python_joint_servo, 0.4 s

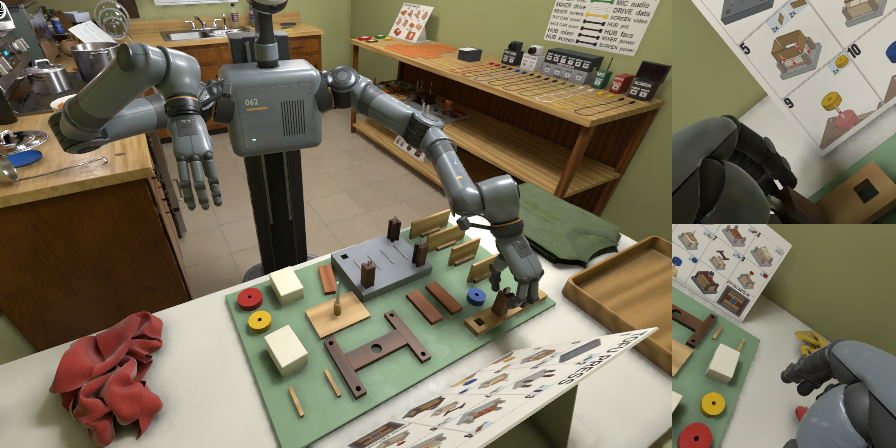R joints 50 77 -15 117 -105 94 -137, 494 -205 307, 0 0 -100, 100 0 0, 96, tips 17 -13 122, 29 106 123, 6 107 125, -18 107 121. L joints 58 49 -50 60 53 -56 34, 774 362 86, 0 0 -100, -99 -16 0, 33, tips 16 -21 123, 26 -70 125, 6 -71 125, -13 -40 67. Torso joints 619. Camera 1155 -154 672, -76 25 -60, 31 95 0
right.servo_j([0.877, 1.348, -0.262, 2.037, -1.838, 1.648, -2.387])
right.gripper.move(0.096)
right.move_thumb(0.017, -0.013, 0.122)
right.move_index(0.029, 0.106, 0.123)
right.move_middle(0.006, 0.107, 0.125)
right.move_ring(-0.018, 0.107, 0.121)
left.servo_j([1.019, 0.860, -0.878, 1.050, 0.932, -0.983, 0.585])
left.gripper.move(0.033)
left.move_thumb(0.016, -0.021, 0.123)
left.move_index(0.026, -0.070, 0.125)
left.move_middle(0.006, -0.071, 0.125)
left.move_ring(-0.013, -0.040, 0.067)
torso.move(0.619)

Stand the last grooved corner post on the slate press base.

left.servo_j([1.011, 0.856, -0.880, 1.046, 0.926, -0.972, 0.587])
left.gripper.move(0.019)
left.move_thumb(0.016, -0.027, 0.123)
left.move_index(0.024, -0.060, 0.125)
left.move_middle(0.006, -0.061, 0.125)
